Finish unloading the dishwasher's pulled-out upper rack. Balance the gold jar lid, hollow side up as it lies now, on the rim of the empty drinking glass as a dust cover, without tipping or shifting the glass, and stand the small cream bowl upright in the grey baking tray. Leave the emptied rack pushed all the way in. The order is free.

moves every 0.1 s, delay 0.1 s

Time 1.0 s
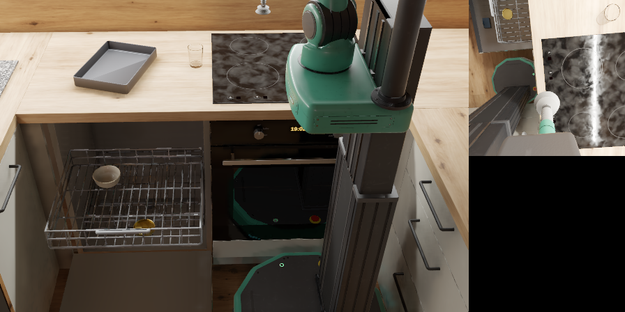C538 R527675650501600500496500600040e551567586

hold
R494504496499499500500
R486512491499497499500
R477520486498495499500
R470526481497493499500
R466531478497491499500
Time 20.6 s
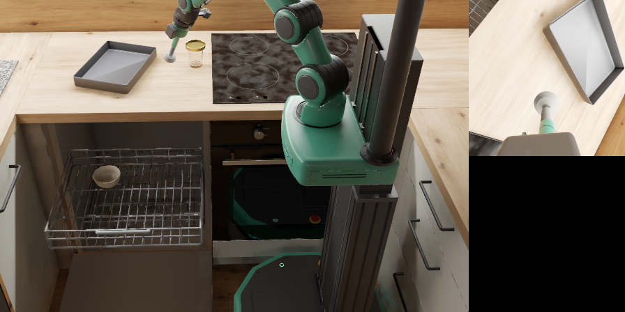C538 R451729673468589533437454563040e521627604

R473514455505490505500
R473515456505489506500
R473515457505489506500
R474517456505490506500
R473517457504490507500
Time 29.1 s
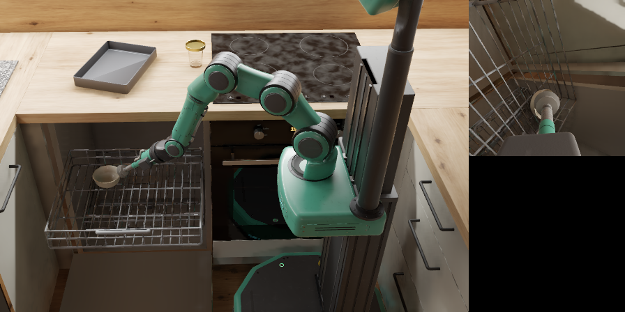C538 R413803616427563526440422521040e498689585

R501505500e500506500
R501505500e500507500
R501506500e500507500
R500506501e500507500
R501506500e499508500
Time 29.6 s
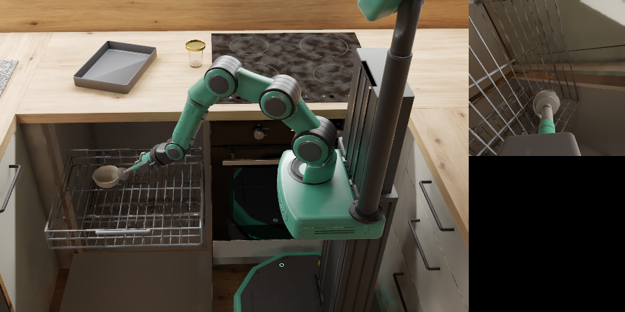C538 R413806616427563526440422521040e499692585

R501505500e500506500
R501502500e501504499
Re502502499
hold
hold
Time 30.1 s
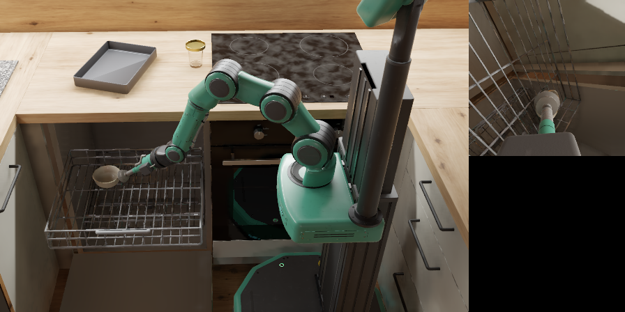C538 R413808616427563526440422521040e499695585

hold
R496503505500501504500
R492506511501503507500
R487511517501504509500
R481511523501505511500
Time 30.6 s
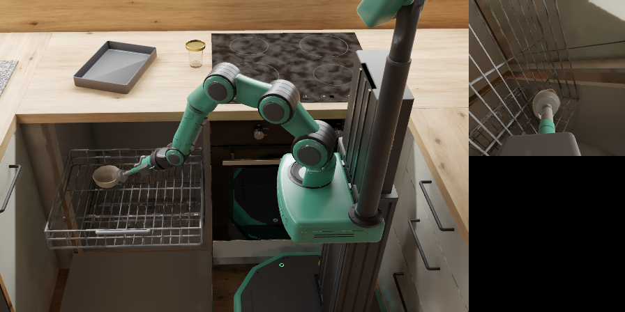C538 R410810619424558528446419522040e498698586

R478511527499505506500
R477508530497505500500
R481508530497504494500
R489511528498502491500
R495510524500501492500
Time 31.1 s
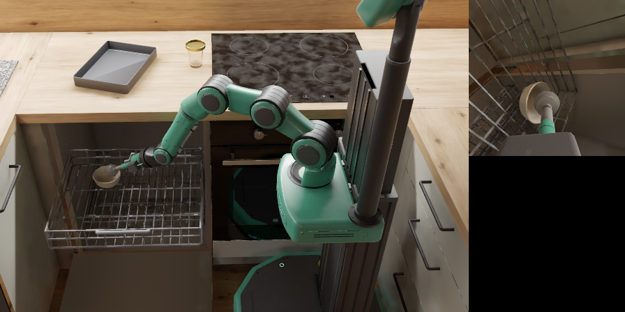C538 R399816635426559533448419528040e493712593

R499510519501500494500
R501507510
hold
hold
hold
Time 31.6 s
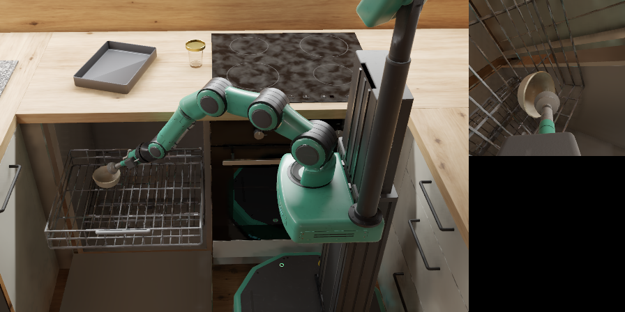C538 R399820640430563533444422527040e493715595

hold
hold
hold
R500499499
hold
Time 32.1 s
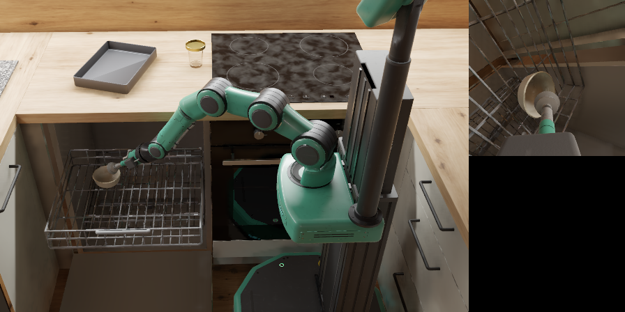C538 R399820640430563533444422528040e493715595

hold
hold
R493506504
R485514507
R482520508
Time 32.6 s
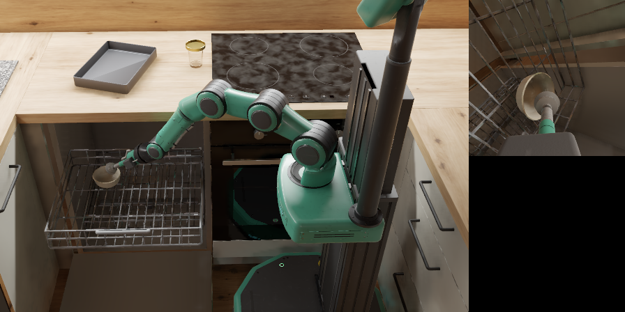C538 R397821641430563533444422528040e492717595

R482519508
R484519508
R486518507
R488515506
R490511505
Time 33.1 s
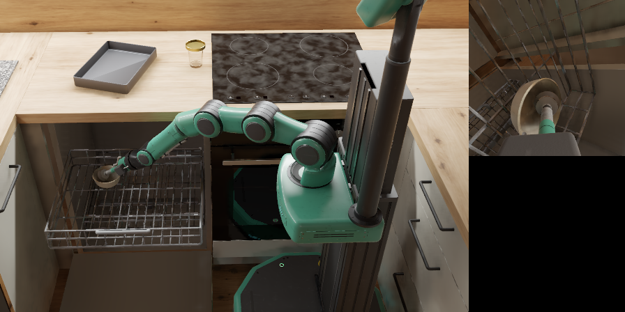C538 R387833645430563533443422528040e490738596

R491508504
R492506504
R493505503
R495506503
hold
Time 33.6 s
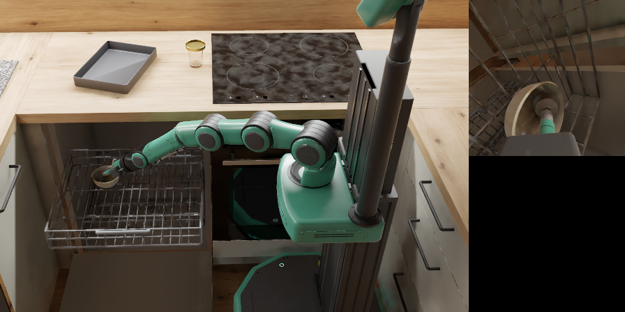C538 R383836647430563533444422527040e490747596

R500503500
hold
hold
R502502500500500500460
hold
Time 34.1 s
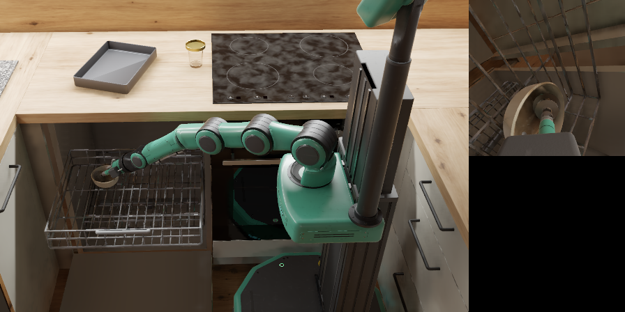C538 R382836647429563533444422527040e491750596

hold
hold
hold
hold
R497502501
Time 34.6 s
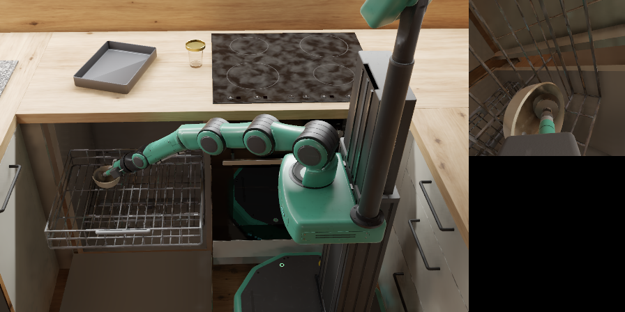C538 R383836647430563533444422528000e491751596

hold
R498501500
R499496500
R501488498
R502479494500499500500
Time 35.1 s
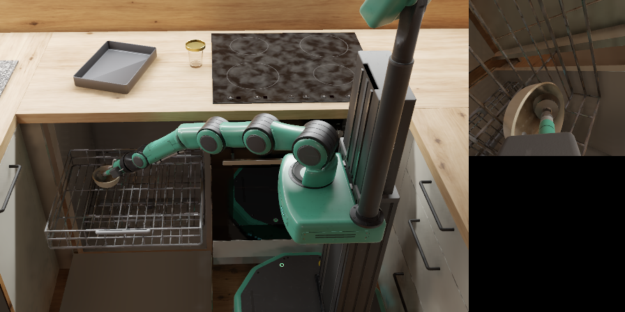C538 R383834647429562534444422527000e490747596

R503474487500498500500
R504474477500497500500
R504476469500496499500
R503481471500496499500
R501486477500496500500
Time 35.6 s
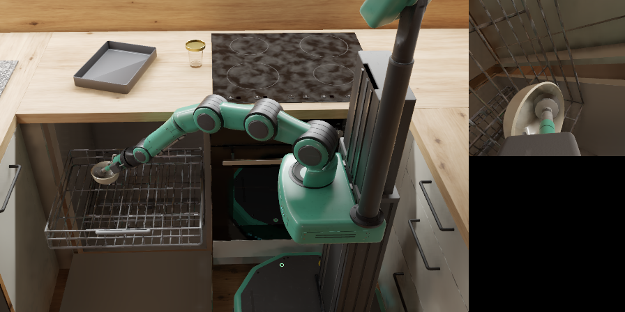C538 R385822635428562530443422525000e489729593

R500493488
R499498496
hold
hold
hold
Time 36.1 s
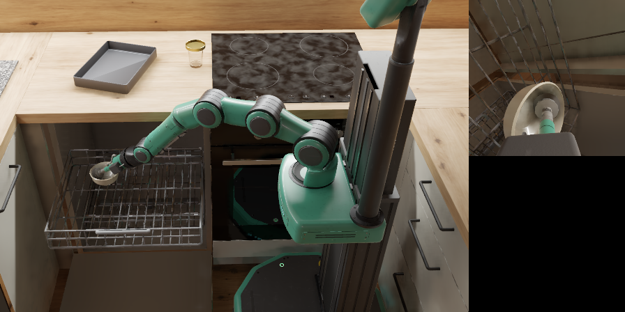C538 R386819631427562528442422523000e489722591

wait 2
R498502502
hold
R498502502
R498500501
hold
R499498499
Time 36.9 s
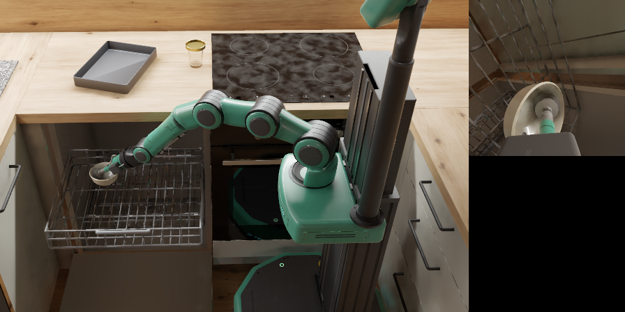C538 R386820631427563528442422523000e489723591

R501489493500500503500
R503477486499501506500
R506466480498501508500
R508459477497501510500
R509454476497501510500
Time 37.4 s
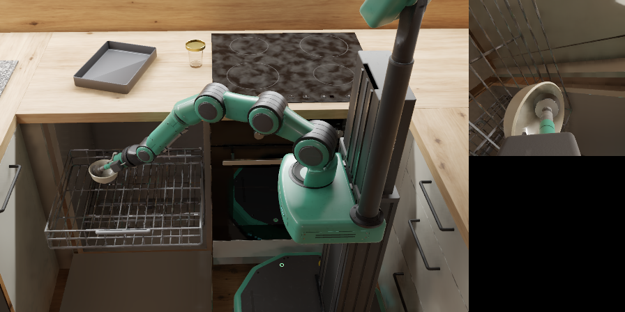C538 R387811626423557528449418525000e490714588

R509452478497501510500
R508450481497500509500
R509449484498500508500
R510447489499500507500
R511447494500500505500
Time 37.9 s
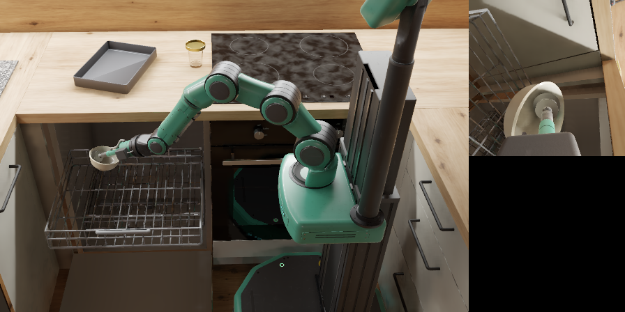C538 R393781613414543527465411530000e501689580

R510448501501500503500
R510447508502500501500
R511449516503501498500
R511452523504503497500
R509457531503504496500
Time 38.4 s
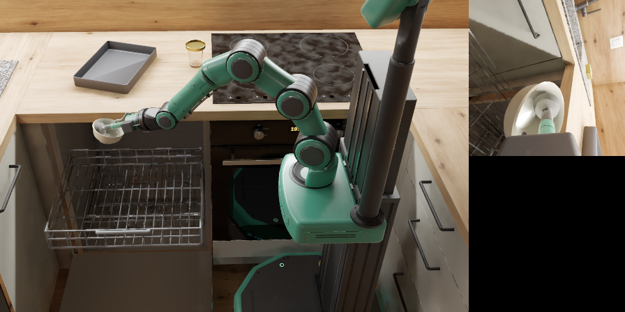C538 R400753617413540529468409527000e516673578

R507462539502505495500
R505469545501505494500
R504475550501506493500
R503483554500507493500
R502489556499508493500
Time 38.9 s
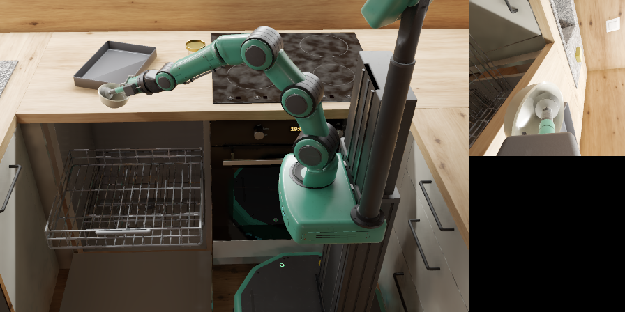C538 R403737636420547537462412528000e521669581

R501493559499507494500
R501496559499507494500
R500497558498507494500
R498497556498507494500
R492500552498505495500
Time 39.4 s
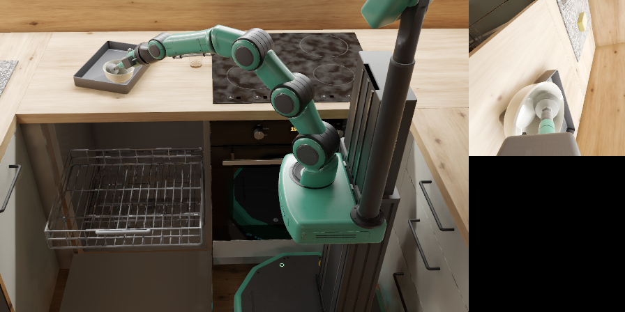C538 R404733665431557545455418536000e515677593

R486504546499504497500
R482508537500502498500
R480509525
R485506514
hold
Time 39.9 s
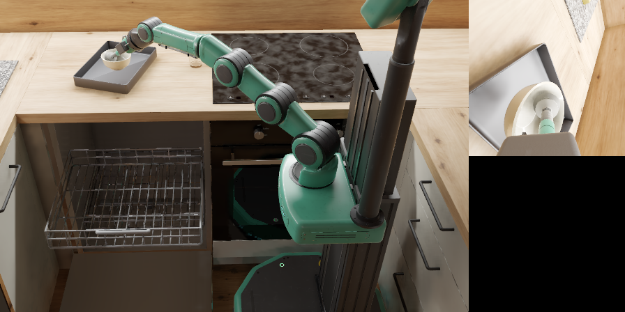C538 R399736686438563547452422541000e503700607

hold
hold
hold
hold
hold
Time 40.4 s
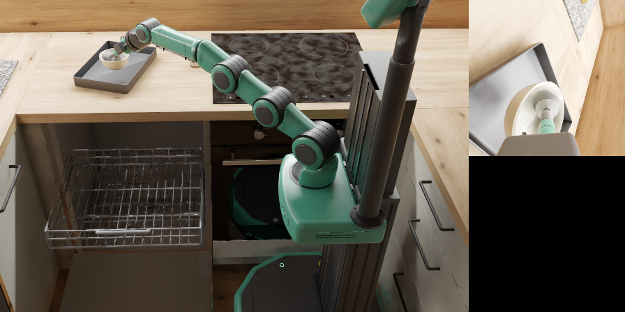C538 R398736687438562547453422540000e502704607

R496500503
hold
R496501503
hold
hold
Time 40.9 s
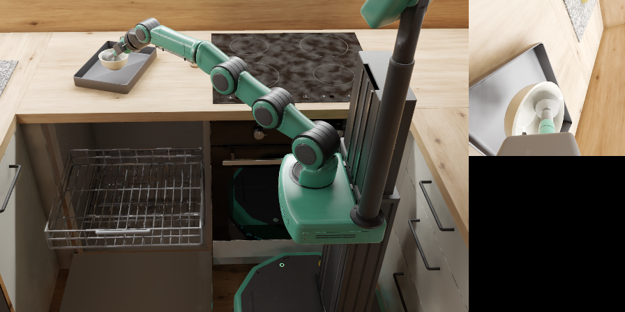C538 R397736687438562547453422540000e501705608

R496509503
R495518505
R495523505501499500500
R495519504
R496516503
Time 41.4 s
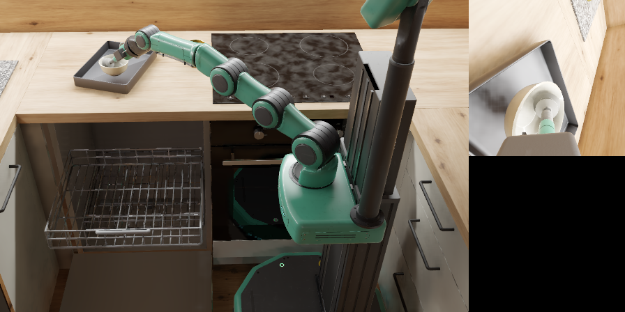C538 R396743688437562547452421539000e501706608

R497514503
R498513502
R498509502
R497507502
R497507502
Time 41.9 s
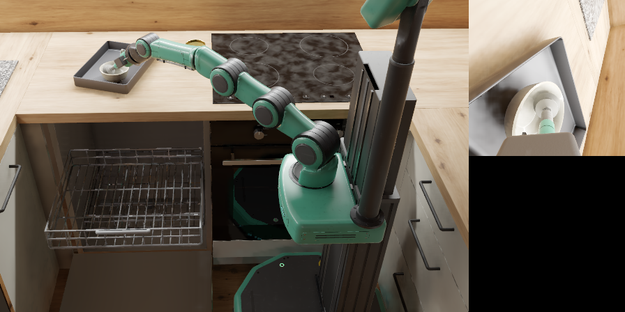C538 R396750688437562547452421539000e501707608

hold
hold
R498505502500501500530
hold
R498505502499500500500
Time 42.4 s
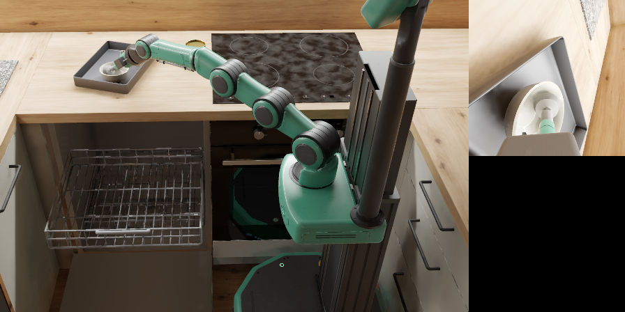C538 R396750688438561548453421539000e501707608

hold
hold
hold
hold
hold
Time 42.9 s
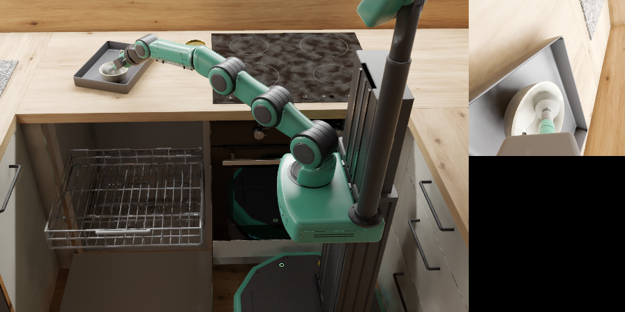C538 R395750689437562548453421540040e501706608

R504499497
R508493494
R512485491
R514478490
R515469486
R516467481498501501500
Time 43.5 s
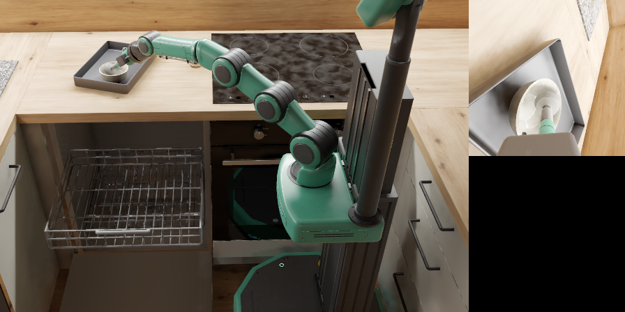C538 R399745686437562547453421540040e505696605

R514470469495503504500
R512478457491504507500
R510483450489505508500
R509486449489505508500
R508491447488505509500
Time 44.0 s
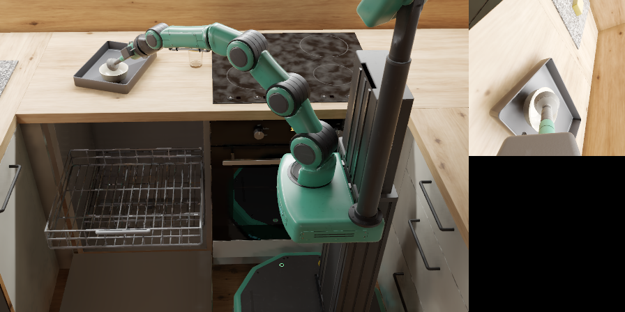C538 R405732668434561545462422550040e515677593

R508496447487505509500
R508501447487504508500
R507504448487503507500
R506508448487503507500
R506510448486503507500
